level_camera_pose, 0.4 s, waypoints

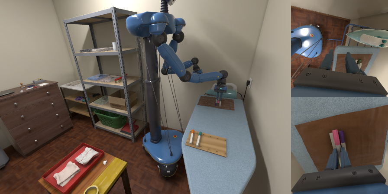R 624 549 1070, 0 100 0, -87 0 49, 13. L 539 463 1332, 24 96 -14, 82 -27 -50, 40. Base. Camera 1476, -3 41 91, 100 8 0
R656637518500600500413500549013 L635616583524596486582473450040 B500500500

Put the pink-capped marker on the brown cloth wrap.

R657638519500600500413500550009
